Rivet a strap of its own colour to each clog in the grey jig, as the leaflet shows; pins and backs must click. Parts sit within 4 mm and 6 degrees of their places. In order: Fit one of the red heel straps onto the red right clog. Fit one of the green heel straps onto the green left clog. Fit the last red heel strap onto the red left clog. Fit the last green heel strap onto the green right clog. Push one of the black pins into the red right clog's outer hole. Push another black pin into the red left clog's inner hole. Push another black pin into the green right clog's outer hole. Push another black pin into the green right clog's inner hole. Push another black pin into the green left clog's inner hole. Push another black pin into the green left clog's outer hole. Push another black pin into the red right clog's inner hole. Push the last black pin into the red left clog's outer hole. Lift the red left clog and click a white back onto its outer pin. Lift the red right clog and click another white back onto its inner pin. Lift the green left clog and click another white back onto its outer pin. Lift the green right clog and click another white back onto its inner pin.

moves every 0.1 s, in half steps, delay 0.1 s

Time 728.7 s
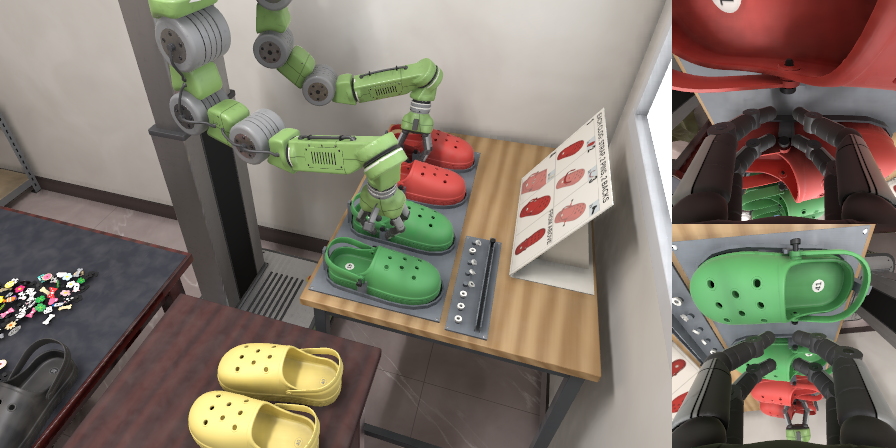C541 R516688463507595531407495537018t518483646i518517646m482518647r482482647e448641486 L545714567487595472595504468018t518517647i518483647m482482647r482518647e478664595

Li500499500
hold
Lm500501500
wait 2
L497490501
L497480501
L498472499
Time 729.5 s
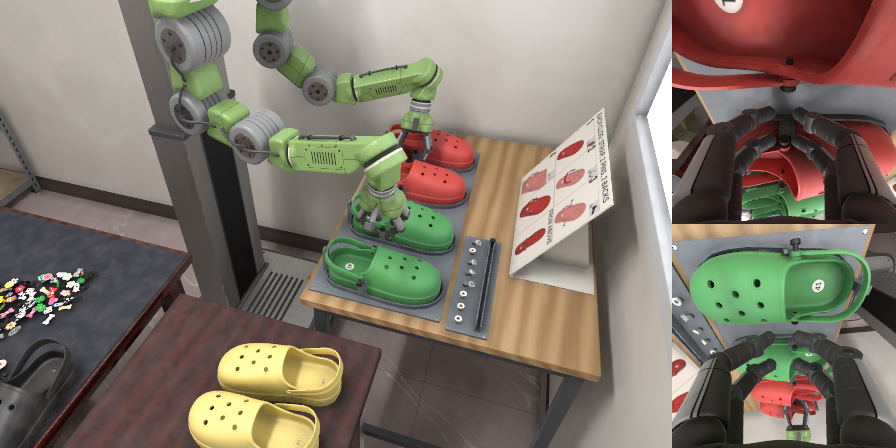C541 R516688463507595531407495537018t518483646i518517646m482518647r482482647e448641486 L545713567487595472595503468019t518517647i518483647m482483647r482518647e478664595

L500464500
L499454502
L499446502
L498442499
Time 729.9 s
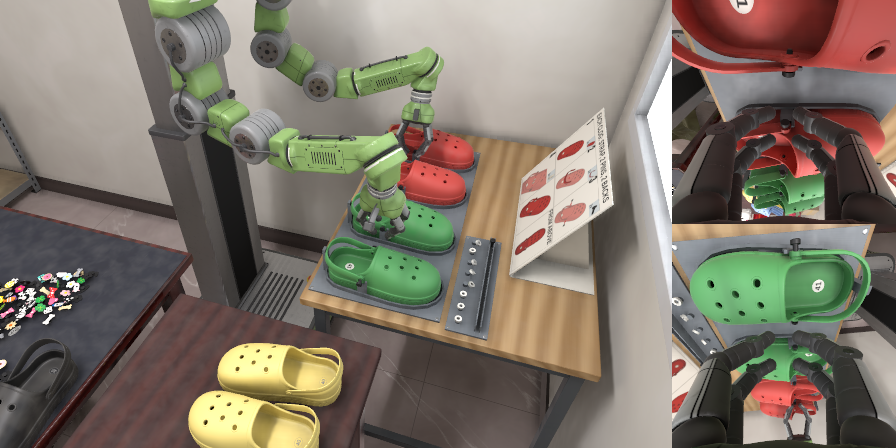C541 R516688463507595531407495537018t518483646i518517646m482518647r482482647e448641486 L545705567487595472595503468019t518517647i518483647m482483647r482518647e478661595

L497446501
L499456502
L499468502
Re503502499 L498482499e500478500
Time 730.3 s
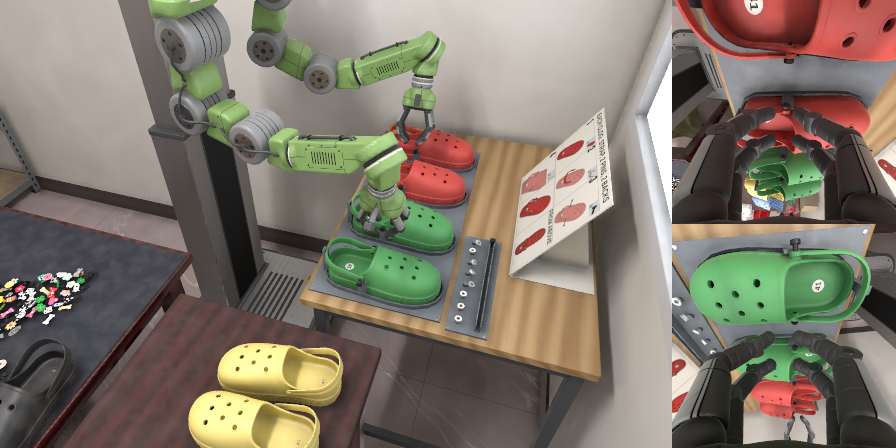C541 R516688463507595531407495537018t518483646i518517646m482518647r482482647e448641486 L545695567487595472595503468019t518517647i518483647m482483647r482518647e479655594

hold
hold
hold
hold
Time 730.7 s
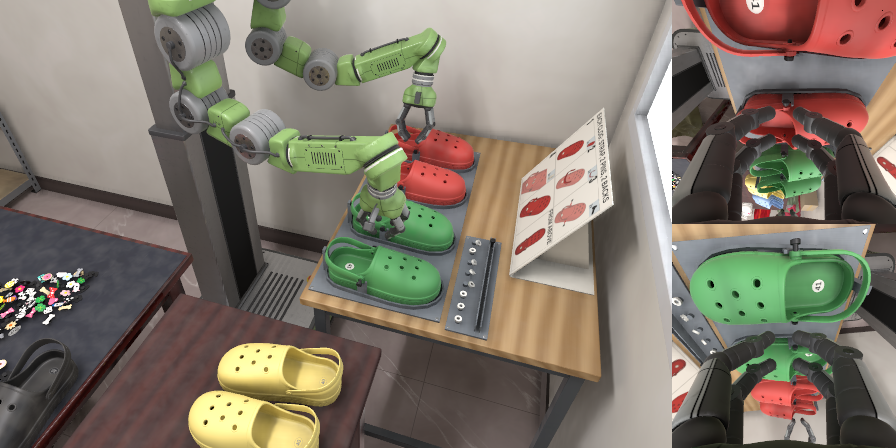C541 R516688463507595531407495537018t518483646i518517646m482518647r482482647e448642486 L545693567487595472595503468019t518517647i518483647m482483647r482518647e479652594

B506501500
B516504500
B527506500
B536508500
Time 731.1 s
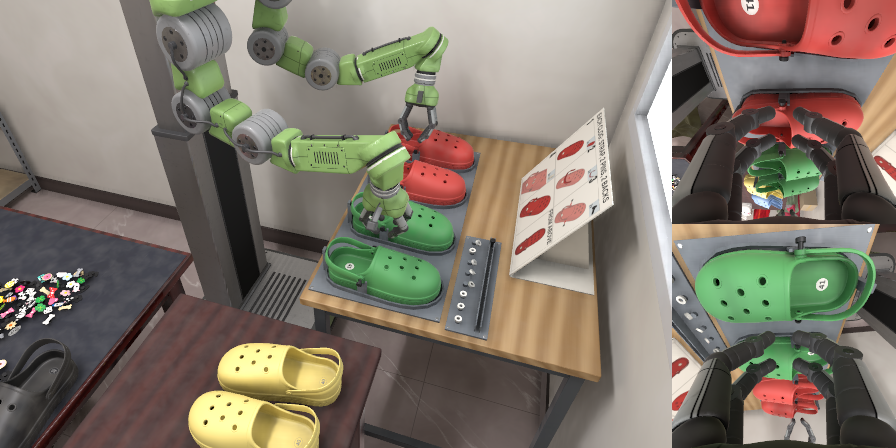C541 R519688463507595531407495537018t518483646i518517646m482518647r482482647e451642485 L548692566488595472595503468019t518517647i518483647m482483647r482518647e482652594

B544510500
B549512500
B550512500
B549511500
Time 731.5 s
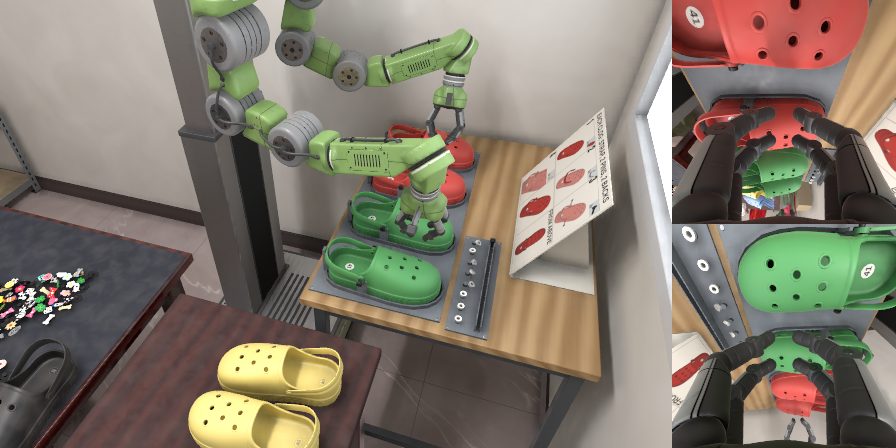C541 R540689460507595531407494537018t518483646i518517646m482518647r482482647e469642483 L569693564487595472595504468019t518517647i518483647m482483647r482518647e500652592

B545510500
B539509500
B530507500
B520504500
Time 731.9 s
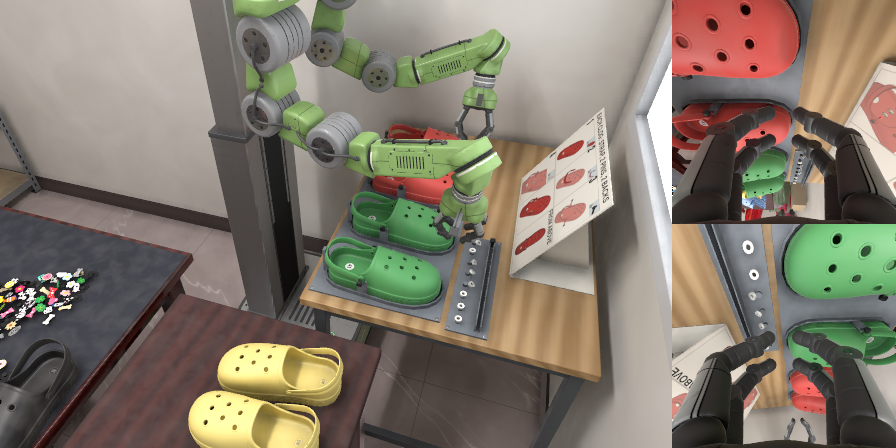C541 R559689458506595531407494537018t518483646i518517646m482518647r482482647e489642481 L588694562487595472595504468019t518517647i518483647m482483647r482518647e520652589

hold
hold
hold
hold
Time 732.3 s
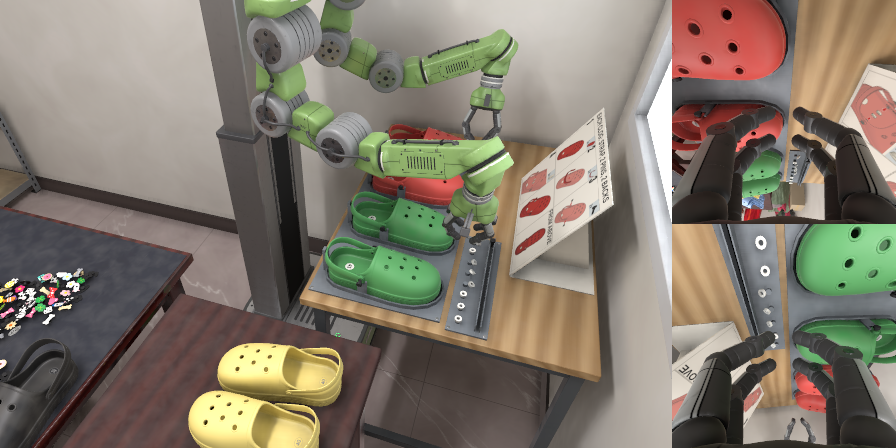C541 R562688458507595531407495537018t518483646i518517646m482518647r482482647e494641480 L591693561487595472595503468019t518517647i518483647m482483647r482518647e525652589

hold
hold
hold
hold
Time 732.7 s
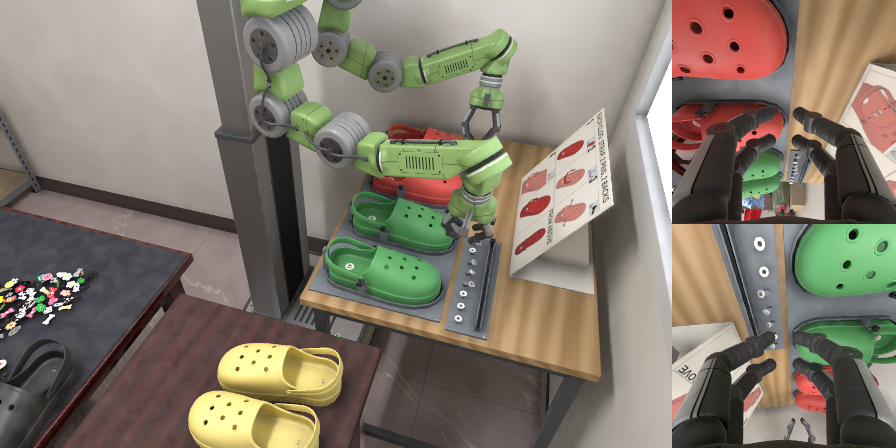C541 R562688458507595531407494537018t518483646i518517646m482518647r482482647e494642480 L591693561487595472595504468019t518517647i518483647m482483647r482518647e525652589

hold
hold
hold
R500510500e503510499 L500508500e503510499
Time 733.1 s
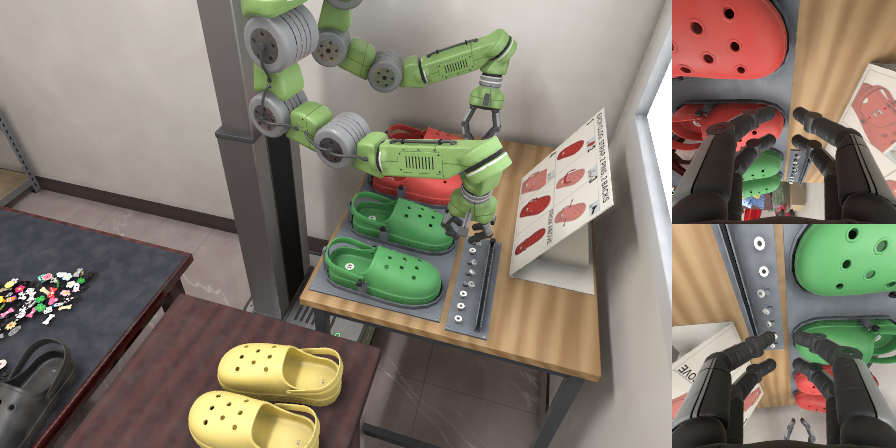C541 R562688458507595531407495537018t518483646i518517646m482518647r482482647e494642480 L591693561487595472595503468019t518517647i518483647m482483647r482518647e525652589

R500526500e503526499 L500526500e503526499
R499538502e503540499 L500540500e503540499
R499542502e503544499 L499542502e502544501
R497538501e503540499 L497536501e500540500
